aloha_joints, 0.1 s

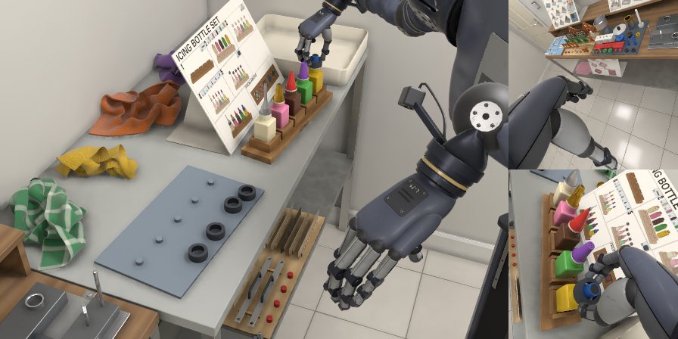R joints -42 44 87 43 82 -89 -94, 7 -758 143, 0 0 -100, 100 4 0, 35, tips 15 19 124, 24 69 125, 7 70 125, -10 43 56, -22 42 51. L joints 79 53 -58 124 63 -97 61, 498 201 437, 0 0 -100, -100 0 0, 96, tips 15 12 123, 21 -106 124, 4 -106 125, -13 -107 122, -28 -104 102. Torso joints 888. Camera 856 610 997, -34 -71 -62, -90 44 0
[1.379, 0.925, -1.011, 2.162, 1.096, -1.697, 1.067, 1.00, 0.015, 0.012, 0.123, 0.021, -0.106, 0.124, 0.004, -0.106, 0.125, -0.013, -0.107, 0.122, -0.028, -0.104, 0.102, -0.741, 0.764, 1.516, 0.755, 1.428, -1.547, -1.644, 0.37, 0.015, 0.019, 0.124, 0.024, 0.069, 0.125, 0.007, 0.070, 0.125, -0.010, 0.043, 0.056, -0.022, 0.042, 0.051, 0.888]

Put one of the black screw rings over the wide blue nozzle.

[1.379, 0.926, -1.011, 2.163, 1.096, -1.697, 1.067, 1.00, 0.015, 0.012, 0.123, 0.021, -0.106, 0.124, 0.004, -0.106, 0.125, -0.013, -0.107, 0.122, -0.028, -0.104, 0.102, -0.727, 0.827, 1.483, 0.624, 1.433, -1.582, -1.792, 0.21, 0.016, 0.034, 0.121, 0.023, 0.060, 0.123, 0.006, 0.063, 0.123, -0.010, 0.043, 0.056, -0.021, 0.041, 0.051, 0.888]
